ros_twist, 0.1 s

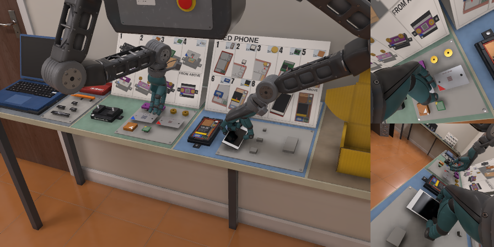R 132 -121 8, 0 -2 -100, 3 100 -2, 25, tips 15 19 111, 16 74 111, 6 44 68, -10 40 60. L 153 193 54, -64 0 -77, -75 -24 62, 15, tips 15 -32 124, 21 -62 126, 4 -62 125, -12 -63 122. Camera -881 -403 743, 77 36 -54, 38 -92 -7

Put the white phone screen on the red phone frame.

right_twist: {linear: {x: 0.000, y: -0.001, z: 0.030}, angular: {x: 0.00, y: 0.00, z: 0.00}}
right_gripper: {position: 0.024}
right_thumb: {thumb_x: 0.000, thumb_y: 0.000, thumb_z: -0.015}
right_index: {index_x: 0.000, index_y: 0.000, index_z: 0.000}
right_middle: {middle_x: 0.000, middle_y: 0.000, middle_z: -0.009}
right_ring: {ring_x: 0.000, ring_y: 0.005, ring_z: -0.016}
left_twist: {linear: {x: 0.000, y: 0.000, z: 0.000}, angular: {x: 0.00, y: 0.00, z: 0.00}}
left_gripper: {position: 0.015}
left_thumb: {thumb_x: 0.000, thumb_y: 0.000, thumb_z: 0.000}
left_index: {index_x: 0.000, index_y: 0.000, index_z: 0.000}
left_middle: {middle_x: 0.000, middle_y: 0.000, middle_z: 0.000}
left_ring: {ring_x: 0.000, ring_y: 0.000, ring_z: 0.000}
